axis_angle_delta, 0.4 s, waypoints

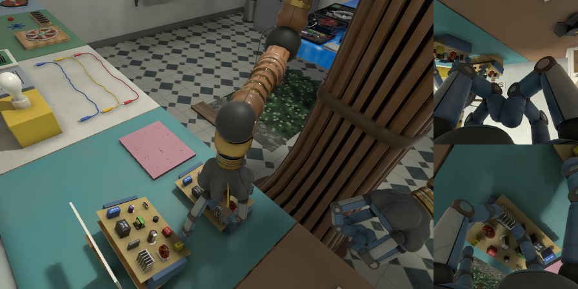R 533 50 65, 8 7 -99, 17 -98 -5, 29, tips 0 -24 178, 116 0 177, 0 24 178, -115 0 177. L 397 274 138, 73 -26 -63, -18 82 -54, 2, tips 0 9 97, 5 -5 106, 0 -13 125, -9 4 118. Base. Camera 756 315 652, -42 -58 -70, -84 53 6

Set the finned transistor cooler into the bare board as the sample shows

right position: 0.0 0.0 -0.3; rotation: -0.24 0.97 0.04 0.1; gripper: 1.3; thumb: 0.0 0.5 -0.2; index: 0.0 0.0 0.0; middle: 0.0 -0.5 -0.2; ring: 0.0 0.0 0.0
left position: 0.0 0.0 0.0; rotation: 0.91 -0.41 -0.07 0.1; gripper: 0.3; thumb: 0.0 0.3 6.8; index: 0.3 0.3 -7.9; middle: 0.1 0.0 -10.0; ring: -0.4 -0.6 -9.4
base: 0.0 0.0 0.0
